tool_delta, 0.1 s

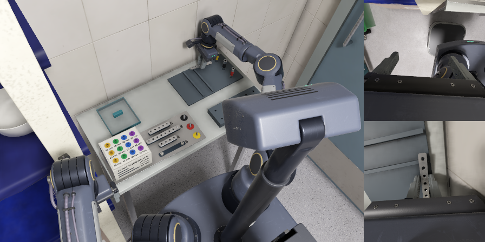R 130 1057 991, -10 99 -1, -46 -4 88, 18. L -194 820 252, 0 100 0, 86 0 52, 110. Base. Camera 1944, 3 84 54, 100 -4 0

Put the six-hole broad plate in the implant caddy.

R500500500500500500482 L500500500500500500500
